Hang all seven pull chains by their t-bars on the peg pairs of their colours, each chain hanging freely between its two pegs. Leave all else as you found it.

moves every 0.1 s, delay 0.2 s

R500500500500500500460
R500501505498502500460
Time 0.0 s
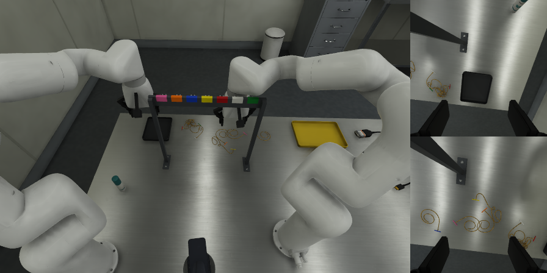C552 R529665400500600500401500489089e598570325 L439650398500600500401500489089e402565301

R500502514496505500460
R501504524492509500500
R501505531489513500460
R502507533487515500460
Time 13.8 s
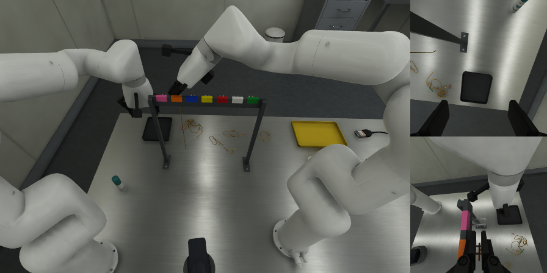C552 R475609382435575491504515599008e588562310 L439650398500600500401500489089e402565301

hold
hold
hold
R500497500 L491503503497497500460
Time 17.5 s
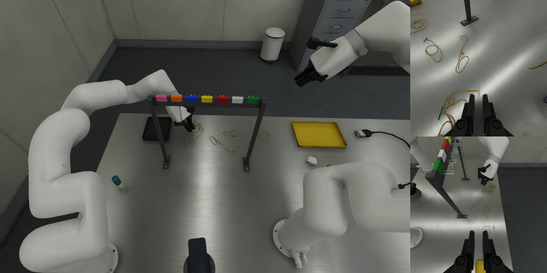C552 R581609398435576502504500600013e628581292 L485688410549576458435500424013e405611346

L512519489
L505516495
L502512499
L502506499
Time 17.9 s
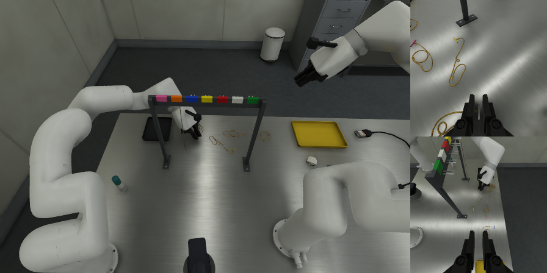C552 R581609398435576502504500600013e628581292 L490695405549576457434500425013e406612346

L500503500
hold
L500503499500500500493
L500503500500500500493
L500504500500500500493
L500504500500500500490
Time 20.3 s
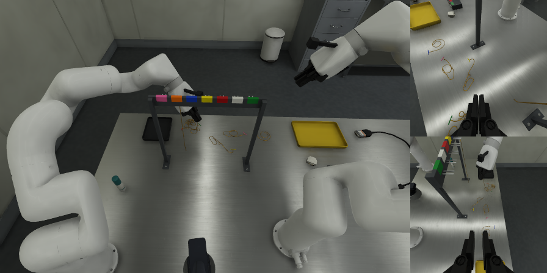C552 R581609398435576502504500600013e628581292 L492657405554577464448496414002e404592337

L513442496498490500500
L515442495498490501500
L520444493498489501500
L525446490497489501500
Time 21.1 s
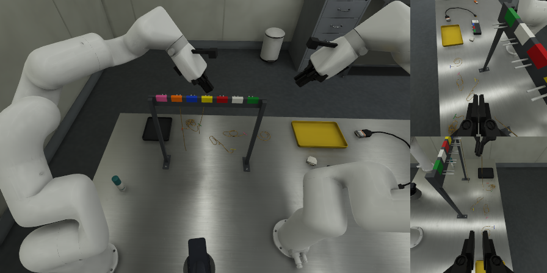C552 R581609398435576502504500600013e628581292 L506615400560576476475490404002e411579325

L541483479498489500500
L536491479499490500500
L526497483499492500500
L517500488499495500500
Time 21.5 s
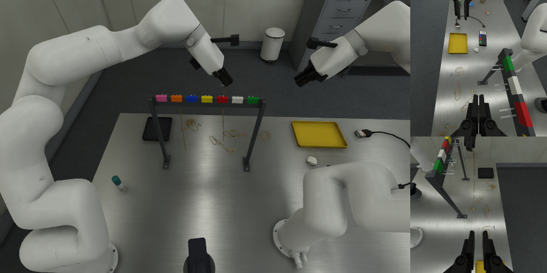C552 R581609398435576502504500600013e628581292 L522606392563576483490486402002e417575320

L509501494
L504500497500499499500
hold
hold
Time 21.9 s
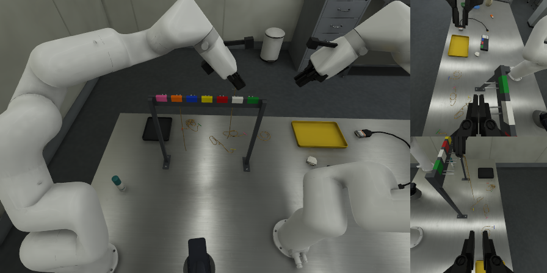C552 R581609398435576502504500600013e628581292 L528605388564576486496485401002e418573318

L500501500
hold
hold
hold
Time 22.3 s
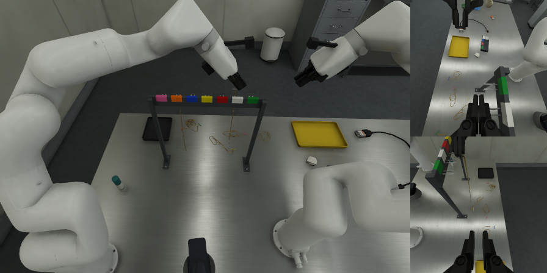C552 R581609398435576502504500600013e628581292 L528605388564575486497485401002e418573318

hold
hold
hold
hold
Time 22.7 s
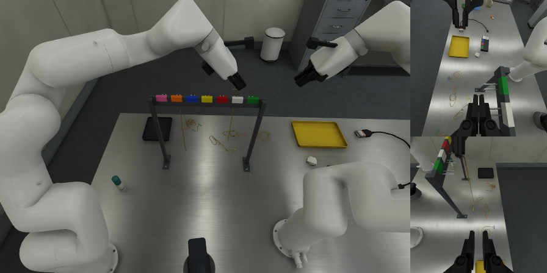C552 R581609398435576502504500600013e628581292 L528605388564575486496485401002e418573318

hold
hold
hold
hold
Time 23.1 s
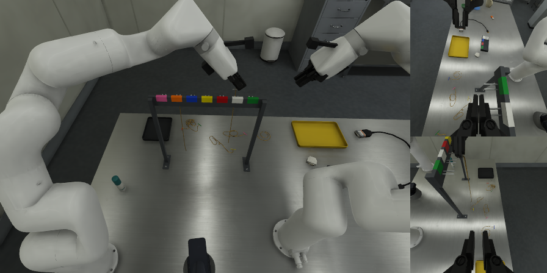C552 R581609398435576502504500600013e628581292 L528605388564575486496485401002e418573318

hold
L500501492
L499503483e493491488
L500505480
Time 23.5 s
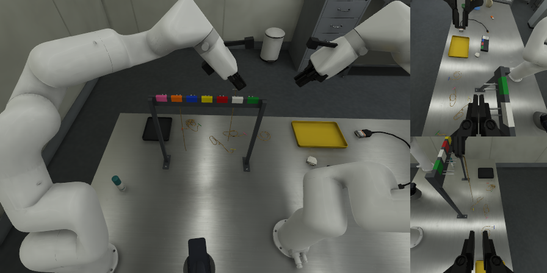C552 R581609398435576502504500600013e628581292 L528605388564575486496485401002e417572317

L499507484
L499507491
L500504496500500500510
L500502499500500501503
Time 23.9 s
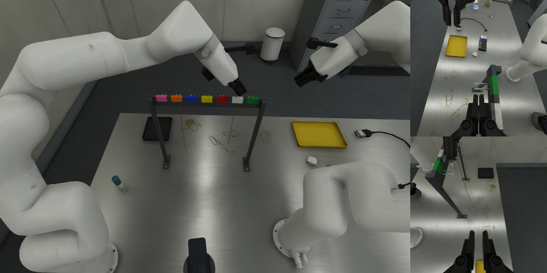C552 R581609398435576502504500600013e628581292 L528608381564575486497485401002e415569312

hold
L500500500500500500500
hold
hold
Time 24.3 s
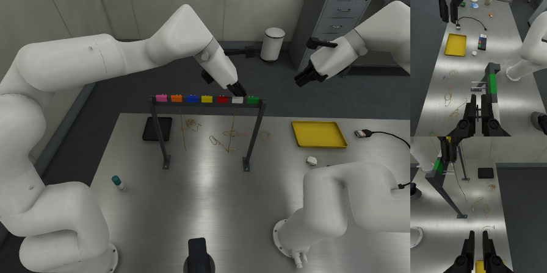C552 R581609398435576502504500600013e628581292 L528608381564576487497485401008e415569312

hold
hold
hold
hold
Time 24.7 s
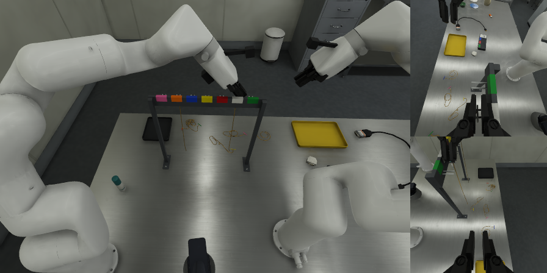C552 R581609398435576502504500600013e628581292 L528608381564576486497485401008e415569312

hold
hold
hold
hold
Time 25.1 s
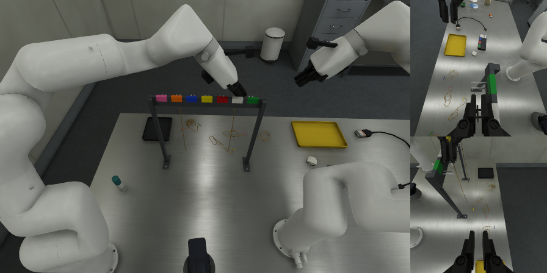C552 R581609398435576502504500600013e628581292 L528608381564576486497485401008e415569312

L500497500
L500494502
L498491514501500500500
L495492527502500500505
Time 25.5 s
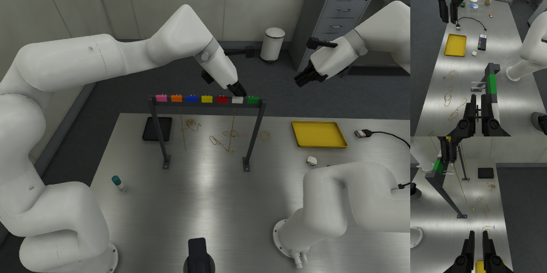C552 R581609398435576502504500600013e628581292 L528608381564576486497485401008e415569312

L486495542503501500500
L477499547505502500500
L466508546505502500500
L459516540505501500500
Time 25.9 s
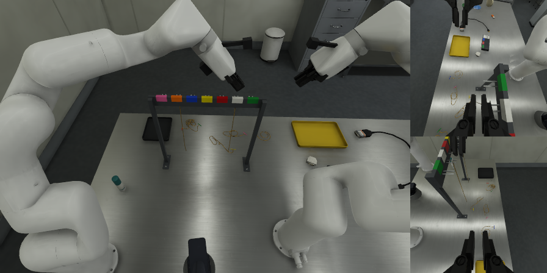C552 R581609398436576502504500600013e628581292 L525605392564576488496488401013e416574320

L456525533504501499500
L455531528504501499500
L455537523503500500500
L455539520503500500500
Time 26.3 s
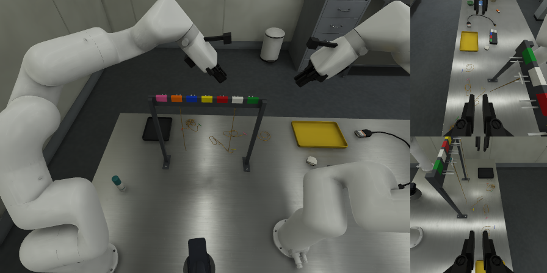C552 R581609398435576502504500600013e628581292 L510612407564576492494495400013e410577323

L456541517
L457543516501500500500
L459545514501501500500
L460546513
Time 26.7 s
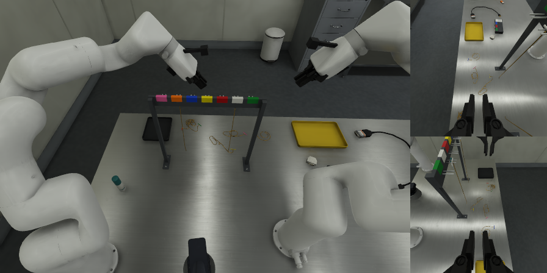C552 R581609398435576502504500600013e628581292 L492627414564576494494498400013e402577323

L461547513501500500500
L463550511
L466550510
L466552510501500500500
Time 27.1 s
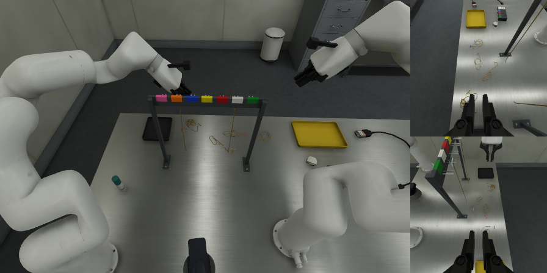C552 R581609398435576502504500600013e628581292 L477645419564576495493499400013e396581326

L470553509
L473555507
L479555505
L483552504
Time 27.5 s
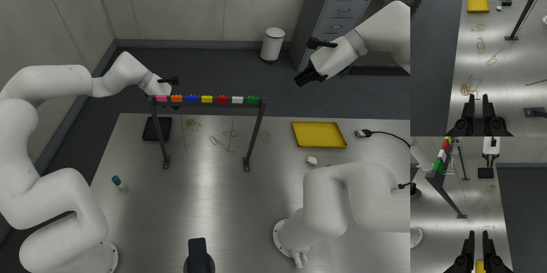C552 R581609398435576502504500600013e628581292 L465665423565576495493500400013e390588331

L490541503
L496531501
L499516501
hold
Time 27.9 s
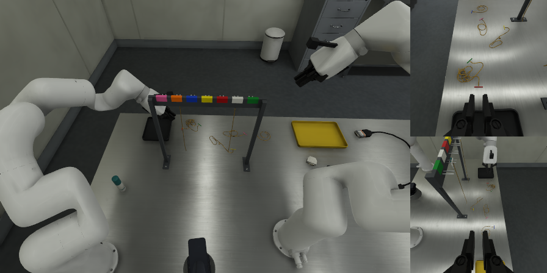C552 R581609398436576502504500600013e628581292 L459683424565576495493500400013e387596335

hold
hold
hold
L510503499500500497500
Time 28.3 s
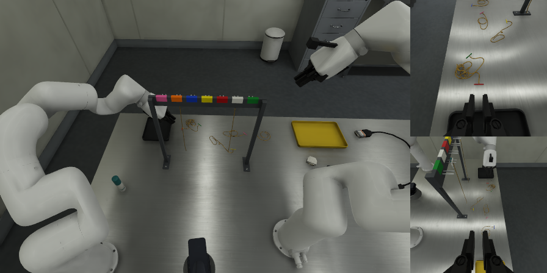C552 R581609398435576502504500600013e628581292 L459686424564576495493500400013e387597335

L520506499500500494500
L530513497499500492500
L530515498499500493500
L523518498500500494500
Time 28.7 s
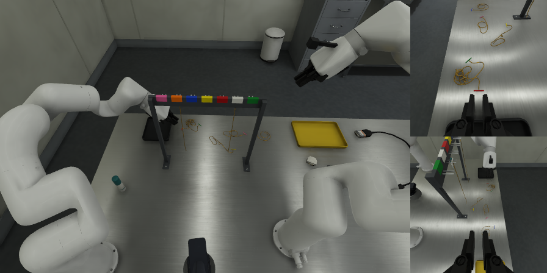C552 R581609398435576502504500600013e628581292 L465688424569572495493500400013e387600337

L514518499
L505513500
L503507500
L501505500
